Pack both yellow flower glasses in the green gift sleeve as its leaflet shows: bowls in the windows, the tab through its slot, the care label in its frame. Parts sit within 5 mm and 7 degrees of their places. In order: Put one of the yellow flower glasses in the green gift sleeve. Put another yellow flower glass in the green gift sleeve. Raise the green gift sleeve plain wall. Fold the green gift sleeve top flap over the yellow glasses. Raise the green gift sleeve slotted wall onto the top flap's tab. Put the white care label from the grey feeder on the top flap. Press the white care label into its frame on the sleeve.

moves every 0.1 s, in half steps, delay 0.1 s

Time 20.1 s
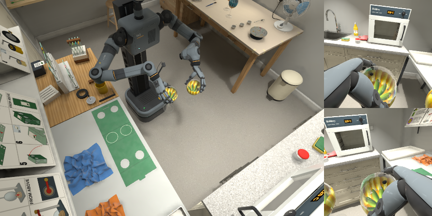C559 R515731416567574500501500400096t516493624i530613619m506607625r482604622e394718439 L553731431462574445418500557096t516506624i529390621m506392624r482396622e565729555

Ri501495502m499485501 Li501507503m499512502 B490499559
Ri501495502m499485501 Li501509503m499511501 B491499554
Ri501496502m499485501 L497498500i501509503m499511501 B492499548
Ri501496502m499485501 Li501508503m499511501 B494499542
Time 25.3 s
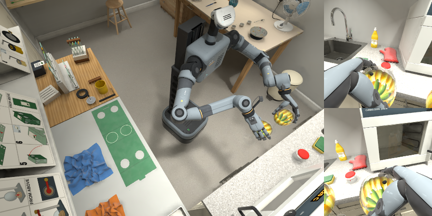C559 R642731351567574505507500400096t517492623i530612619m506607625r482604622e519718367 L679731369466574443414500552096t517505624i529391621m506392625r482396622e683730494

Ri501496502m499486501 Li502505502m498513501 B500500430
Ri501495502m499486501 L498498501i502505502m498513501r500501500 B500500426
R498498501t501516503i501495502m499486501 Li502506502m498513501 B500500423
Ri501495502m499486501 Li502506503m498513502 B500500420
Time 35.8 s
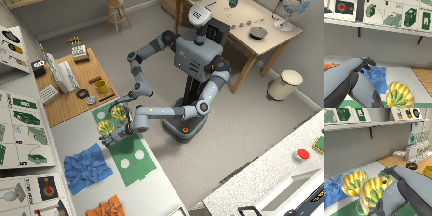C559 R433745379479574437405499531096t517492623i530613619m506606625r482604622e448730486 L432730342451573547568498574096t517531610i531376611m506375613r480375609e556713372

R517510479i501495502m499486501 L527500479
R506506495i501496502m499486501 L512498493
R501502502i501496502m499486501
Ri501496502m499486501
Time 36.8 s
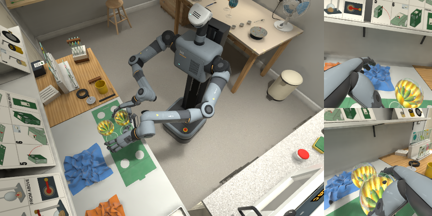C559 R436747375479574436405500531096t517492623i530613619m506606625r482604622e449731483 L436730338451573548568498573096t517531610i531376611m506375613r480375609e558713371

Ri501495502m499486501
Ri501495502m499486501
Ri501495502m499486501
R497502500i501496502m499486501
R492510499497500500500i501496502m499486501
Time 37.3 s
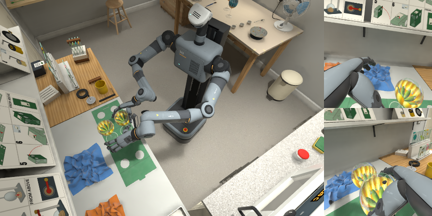C559 R436747375479574436405500531096t517492623i530612619m506606625r482604622e449731483 L436730338451573548568498573096t517531610i531376611m506375613r480375609e558713371

R492516499496500501500i501496502m499486501
R492516499497500502500i501495502m499486501
R496512498i501495502m499486501
R499512498i501495502m499486501
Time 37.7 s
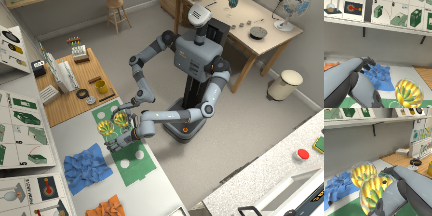C559 R433751374479573435405499531096t517492623i530613619m506606625r482604622e450732484 L436730338451573548568498573096t517531610i531376611m506375613r480375609e558713371

R500508500i501496502m499486501
Ri501496502m499486501
Ri501496502m499486501
Ri501495502m499486501
Ri501495502m499486501
R500498503i501495502m499486501
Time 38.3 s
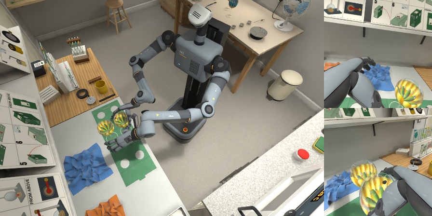C559 R434752374479573435405499530096t517492623i530613619m506606625r482604622e450732484 L437730338451573548568498573096t517531610i531376611m506375613r480375609e558713371

R500494503i501496502m499486501
R499494506i501496502m499486501
R500496510i501496502m499486501
R501500512i501495502m499486501
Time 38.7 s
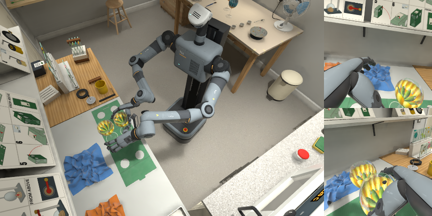C559 R433751375479573435405499531096t517492623i530613619m506606625r482604622e450733485 L436730338451573548568498573096t517531610i531376611m506375613r480375609e558713371

R502504506i501495502m499486501
Ri501495502m499486501
Ri501496502m499486501
Ri501496502m499486501
R500502500i501496502m499486501
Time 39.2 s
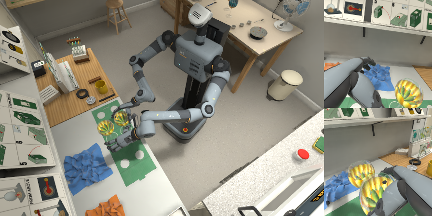C559 R434752376478573435405499531096t517492623i530613619m506606625r482604622e450733486 L437730338451573548568498573096t517531610i531376611m506375613r480375609e558713371

Ri501495502m499486501
R499498498i501495502m499486501
R499494496i501495502m499486501
R500494493i501496502m499486501e498490494
R500496490i501496502m499486501
R500500493i501496502m499486501
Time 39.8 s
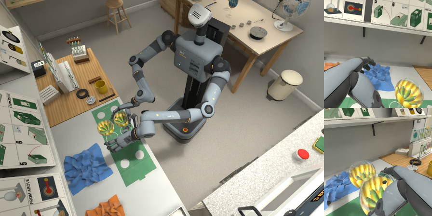C559 R433751375479573435405499531096t517492623i530613619m506606625r482604622e449732485 L436730338451573548568498573096t517531610i531376611m506375613r480375609e558713371

R499504496i501495502m499486501
R499504498i501495502m499486501
Ri501495502m499486501
Ri501496502m499486501
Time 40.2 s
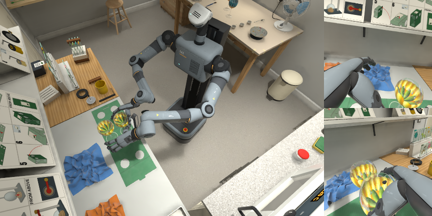C559 R433752374479573435405499531096t517492623i530612619m506606625r482604622e450732484 L437730338451573548568498573096t517531610i531376611m506375613r480375609e558713371

Ri501496502m499486501
Ri501496502m499486501
Ri501495502m499486501 Lt500499501i500502501m500503501
Ri501495502m499486501 Lt500495505i499507506m500524505r501511505
Ri501495502m499486501 Lt500489509i498513510m500561493r505550504
Rt500517503i502496502m499486501 Lt500486509i498514509m500570470r507578477
Ri502496502m499486501 Lt500488506i498513507m500549460r505565459
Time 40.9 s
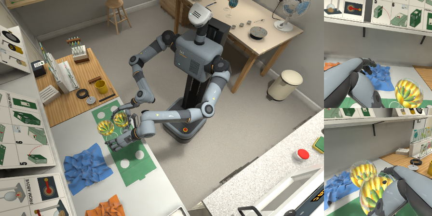C559 R433752374479573435405499531096t517492623i530612619m506606625r482604622e450732484 L437730338451573548568498573096t517523618i530385619m506422613r484411616e558713371

Ri502496502m499486501 Lm500520473r502530457
Ri501495502m499486501 Lm500505489r500507477
Rt500516503i501495502m499486501 Lm500502495
Rt500514503i501495502m499488501 Lt500498501i500504501r500500497
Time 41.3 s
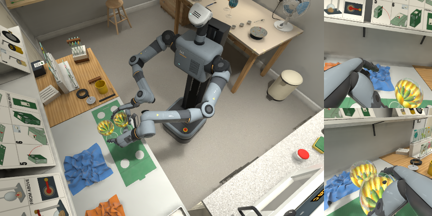C559 R433752374479573435405499531096t517493623i530613619m506606625r482604622e450732484 L437730338451573548568498573072t517514622i529395624m506455578r487459570e558713371

Rt500506502i501499501m500494501 L500504500t500493502i499511501
Rt500501500i500501500m500501500 L502508499498500501500t500488502i499515500r500500499
Rt500501500i500501499m500501499r500501500 L506512498t500489501i499512496
Rt500501500i500501499m500502499r500502499 L509514498t500489498i499512489
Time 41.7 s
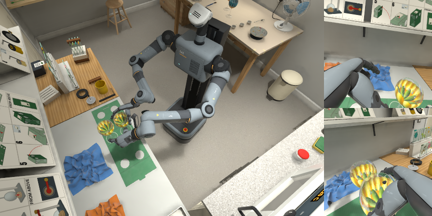C559 R433752374479573435405499531096t517490623i530615619m506607625r482604622e450732484 L437731338450573547568499573055t517504624i528409624m506456575r487459567e559714370

Rt500499500i500502498m500502498r500503499 L512518499498502501500t500490493i499512486
Rt500497499i500504497m500504498r500505498 L512522499t500488486i500504493
R502490503t500486494i501510493m500509495r499508495 L516526498497502500500t500489487i500503495
R503472508t500479490i502514489m500510493r499512493 L517530499496502501500t500496499i500503498m500500499
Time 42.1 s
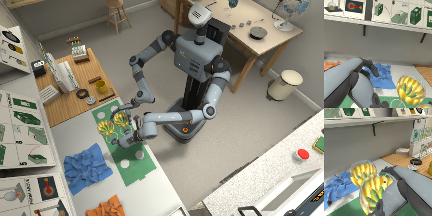C559 R433752374479573435405499531096t517488622i530617616m506610623r482607621e450732484 L439734338450573547568500573035t517491617i527422612m506456575r487460567e562716370

R504456512t500482488i501510491m500512491r499514491 L519532498t500504503i500500499
R504448515t500492493i501504496r499511493 L520534500497502502500t500500499i500499500
R503434518e486478505 L522534499t501492496i500505499m500500498r500500498
R501418522502498499500i500498502e482468506 L522536499497502502500t501484495i499513496m500500497r500500497
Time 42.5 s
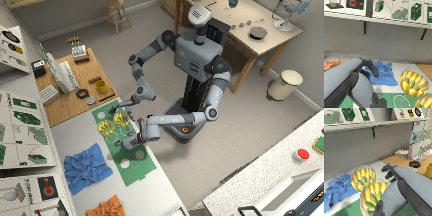C559 R434742377479573435405500531096t517468610i532630606m506624613r480623611e448729486 L444742338450574545569502572031t517487612i527422610m506456574r487460567e568722369

R489430529508490494500i500497503r500501499e479468521 L520536497496502501500t500503499i500498499m500500499r500500499
R472458539514478489500i500496503e476474544 L522536499496502498500t499505498i500495500m500500502r500500502
R460486543517472487500i500496503e477482558 L520536500495502496500
R454504542520470487500e479482559 L518536501493502498500t500501498
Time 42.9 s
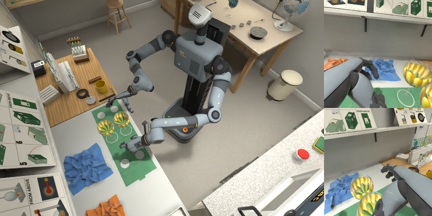C559 R432731382487577437403502523096t517469610i531627609m506625613r480625609e444724490 L448749337451575544570504571026t518483610i527425608m506456573r487460565e571725369

R456514538520470487500i500498502e485482552 L517534499492502496500
R456514538520472487500e488482547 L520536497492502493500
R458514540520472487500e490482543 L520534497492502493500
R456514538519470485500e491478537 L520536500491502492500
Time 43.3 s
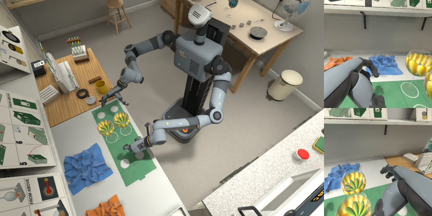C559 R423733392507586449400510502096t517469610i531624612m506625613r480625609e441720502 L452757337454579540572506570028t517484608i527424608m506456575r487460567e575728370

R457518536517468489500e493482530 L518532501490502490500
R460520533516468491500 L516530501490502490500
R462524529514466495500 L516530501490502490500
R465526524509464498500 L514528499490502490500
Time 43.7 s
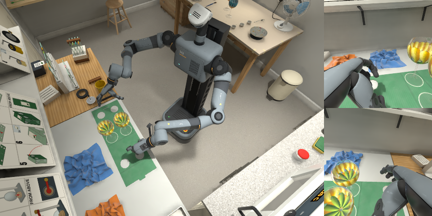C559 R414738401527590467405520478096t517469610i531623612m506625613r480625609e439716510 L456765336461585534573506568028t517484608i527424608m506456575r487460567e578730370

R471530518503464500500 L514524499490502490500
R474532512498464504500 L513522500490502490500
R478534507493464508500 L513522500489500489500
R483534501490466510500 L513522500490500487500
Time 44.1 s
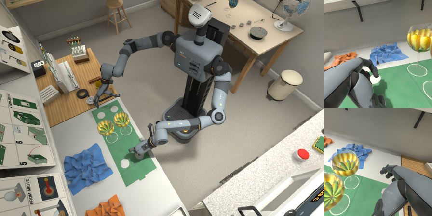C559 R408745404533591477414520453096t517469610i531623612m506625613r480625609e439718513 L460771336468590528574506567028t517484608i527424608m506456575r487460567e579730370

R489534496486468511500 L511520501491502489500
R496532491483470513500 L510520500490502490500e500494497
R497532490480472513500 L510520500490500490500
R497532487480472513500 L510518500490500490500
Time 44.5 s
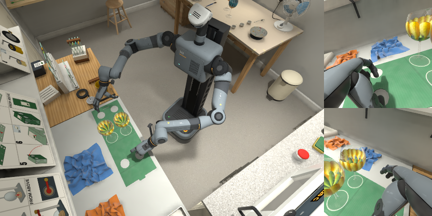C559 R406751403532592476425508434096t517469610i531623612m506625613r480625609e440721516 L462775336475594522575505566028t517484608i527424608m506456575r487460567e579730370

R497534487480472513500 L511520501491502489500
R497534487478472514500 L510522500490502487500
R497534487478472514500 L510520500489502489500
R497532487480472513500 L510520503490500490500
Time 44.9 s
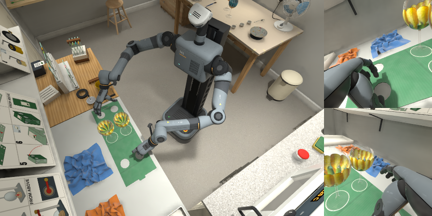C559 R405758400529591468442490419096t517469610i531623612m506625613r480625609e442726517 L465779335483597515576503565028t517484608i527424608m506456575r487460567e579730370

R499532486480472513500 L511520501491500489500
R499532486480472513500 L510522500491502489500
R497534487480472513500 L510520500490502490500
R497534487478470514500 L510520500490500490500
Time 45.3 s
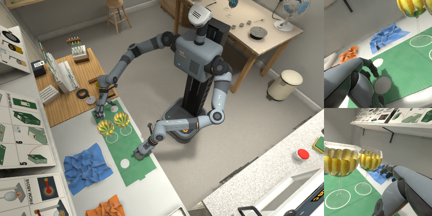C559 R404765397527588461462472412096t517469610i531623612m506625613r480625609e444731515 L467784335491599508577502564028t517484608i527424608m506456575r487460567e578731370

R497534487480470513500 L508518501491500489500
R497534487480472513500 L507514500493500490500
R499528488483476513500 L506510501495500494500
R500522490486480511500 L506510501496502495500
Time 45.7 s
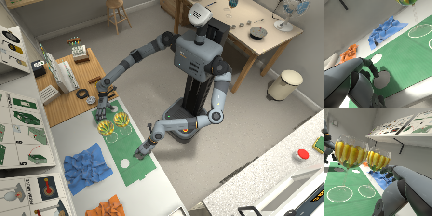C559 R404772394528584453485456412096t517469610i531623612m506625613r480625609e448737506 L469788335498600502577500564028t517484608i527424608m506456575r487460567e577731371

R500512493492488506500
R500506497
hold
R500500503500500500500
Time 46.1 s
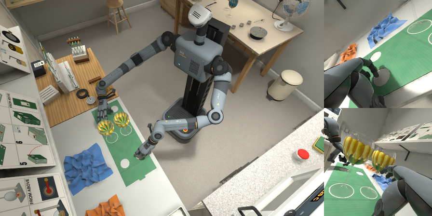C559 R404775392529582450496449414096t517469610i531623612m506625613r480625609e449738499 L470789335500600500578500563028t517484608i527424608m506456575r487460567e577731371

hold
R500500500
hold
Rt501501501i500501500
Rt518513507i501505497m500503500
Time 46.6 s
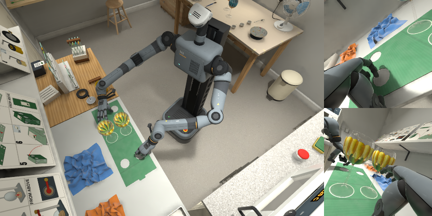C559 R403775392529582450496449414096t517469610i531624612m506625613r480625609e449738500 L470789335500600500578500563028t517484608i527424608m506456575r487460567e577731371

Rt551545506i501511492m500512499r500505498
Rt563579489i502514489m500519495r499512494
Rt538601466i501510492m500521490r499514492
Rt495590459i501507493m500512493r499513491
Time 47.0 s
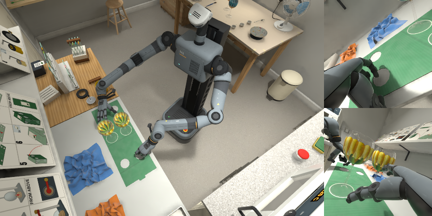C559 R404775392529582450496449414079t586546602i533638601m506645607r479636604e449738500 L470789335500600500578500563028t517484608i527424608m506456575r487460567e577731371

Ri501505495
Rt480522490i500502498m500502499r500501499
Rt491502502i498486514m500490509r500497502
Rt492486511i495455529m500444522r503468519
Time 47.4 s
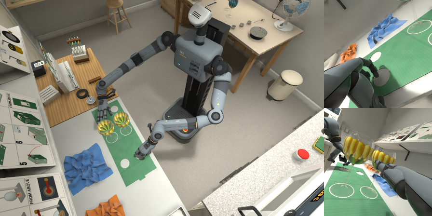C559 R403775392529582450496449414030t565599576i533642598m506651604r478642599e449738500 L470789335500600500578500563028t517484608i527424608m506456575r487460567e577731371

Rt485471513i492425527m500405498r507420510
Rt474460506i493427512m500413464r508409476
Rt468459496m500454456r505438450
Rt478474493r501478460
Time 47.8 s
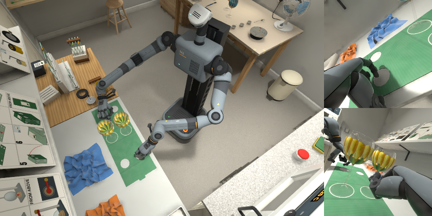C559 R403775392529582450496449414000t537559587i524556627m506546587r487544585e449738500 L470789335500600500578500563028t517484608i527424608m506456575r487460567e577731371

Rt487486494m500497492
Ri500501500m500499494r500499495
Rt495498497i500495498m500500495
Rt498499498i500497499 Le498528517
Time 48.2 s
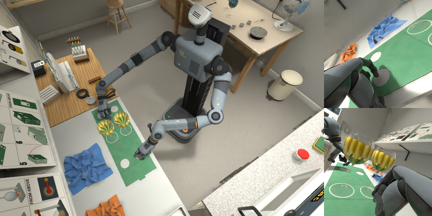C559 R403775392529582450496449414000t525545582i524548624m506544576r487540567e449738500 L470789335500600500578500563028t517484608i527424608m506456575r487460567e577731371

Ri500497499 Le493554533
Ri500498500 L500500500e489560541
Ri500499500 Le484556545
L502500499e479552549
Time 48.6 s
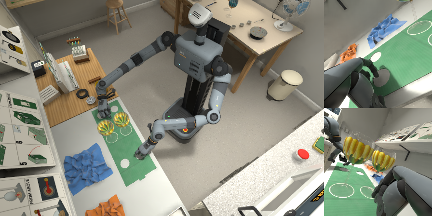C559 R404775392529582450496449414000t524544580i523547624m506544575r487540567e449738500 L470789335500600501578500563028t517484608i527424608m506456575r487460567e576740376

Ri500499500 L502500499497498500500e476548551
Ri500499500 L502500499e470542553
Ri500499500 L502502499e466536554
L502502499e463530556
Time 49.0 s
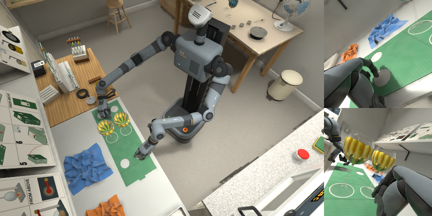C559 R403775392529582450496449414000t524544580i523547624m506544575r487540567e449738500 L470789335500600500577500563028t517484608i527424608m506456575r487460567e571750387

Le462522552
hold
hold
L502500499
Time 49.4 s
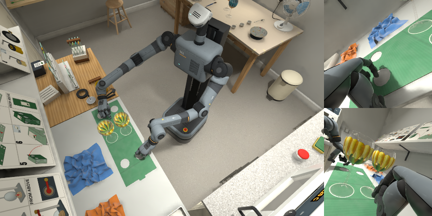C559 R403775392529582450496449414000t524544581i523547624m506544575r487540567e449738500 L470789335500600500578500563028t517484608i527424608m506456575r487460567e564755397

hold
hold
R509508486 L500508503
R520518470 L500520503
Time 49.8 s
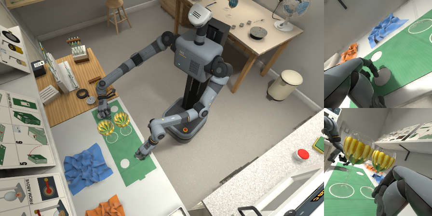C559 R404776391529582450496449414000t524544581i523547624m506544575r487540567e449738499 L470790335500600499577500563028t517484608i527424608m506456575r487460567e564755397

R530526457 L501526502e509502496
R534530449 L501526502e511500491
R537532446 L501522502e508500497
R535532448 L500516503
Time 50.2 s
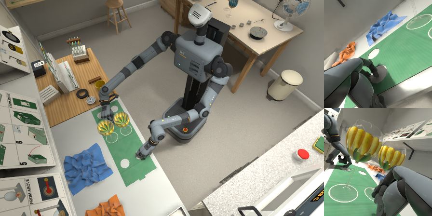C559 R410781382529582450496449414000t524544581i523547624m506544575r487540567e451739493 L470794336500600499577500563028t517484608i527424608m506456575r487460567e566755396

R530530454
R526530462 L500502500
R518526471
R511524481
